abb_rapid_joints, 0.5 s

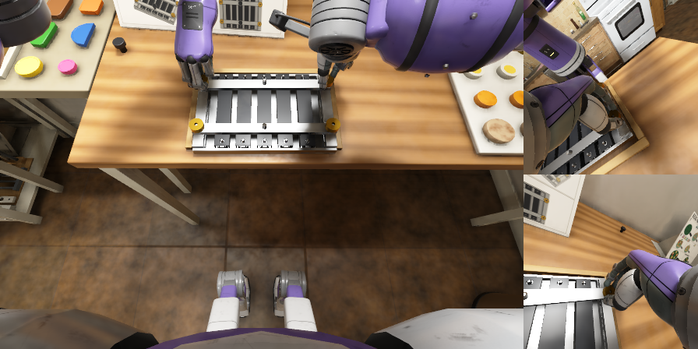R joints 105 38 -99 115 43 -94 111, 500 -134 49, 0 0 -100, 85 -52 0, 17, tips 11 28 124, 24 57 124, 5 63 125, -10 43 56. L joints 109 16 -104 55 116 -107 -147, 496 126 50, -1 0 -100, 99 -11 -1, 17, tips 21 -30 124, 23 -63 125, 5 -61 125, -10 -43 56. Torso joints 455. Base. Head 0 69. Camera 131 0 435, 36 0 -93, 0 -100 0
T_ROB_R: MoveAbsJ [104.5,38.2,-98.5,114.6,43.2,-93.9,111.3], vmax, fine, tool0;
T_ROB_R: g_MoveTo 17.0;
T_ROB_R: Set_thumb [11.5,28.2,123.8];
T_ROB_R: Set_index [24.2,57.2,123.7];
T_ROB_R: Set_middle [5.2,63.3,125.3];
T_ROB_R: Set_ring [-9.9,43.0,56.0];
T_ROB_L: MoveAbsJ [109.3,16.0,-104.2,54.8,115.7,-107.2,-147.2], vmax, fine, tool0;
T_ROB_L: g_MoveTo 17.1;
T_ROB_L: Set_thumb [21.5,-30.0,124.0];
T_ROB_L: Set_index [22.9,-63.4,125.0];
T_ROB_L: Set_middle [4.8,-60.8,124.9];
T_ROB_L: Set_ring [-10.2,-42.8,55.6];
Set_torso [455.5];
Set_base [0.0,0.0,0.0];
Set_head [-0.1,68.8];

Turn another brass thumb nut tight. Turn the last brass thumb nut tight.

T_ROB_R: MoveAbsJ [104.5,37.9,-98.3,113.7,43.4,-93.8,111.2], vmax, fine, tool0;
T_ROB_R: g_MoveTo 0.0;
T_ROB_R: Set_thumb [19.4,58.4,113.3];
T_ROB_R: Set_index [20.7,45.2,119.7];
T_ROB_R: Set_middle [5.0,46.1,118.0];
T_ROB_R: Set_ring [-9.9,43.1,56.0];
T_ROB_L: MoveAbsJ [109.3,15.7,-104.2,54.3,115.2,-107.3,-148.0], vmax, fine, tool0;
T_ROB_L: g_MoveTo 2.0;
T_ROB_L: Set_thumb [6.9,-58.4,111.8];
T_ROB_L: Set_index [21.7,-48.7,119.5];
T_ROB_L: Set_middle [5.7,-49.2,118.9];
T_ROB_L: Set_ring [-10.1,-42.0,56.1];
Set_base [0.1,0.0,0.0];
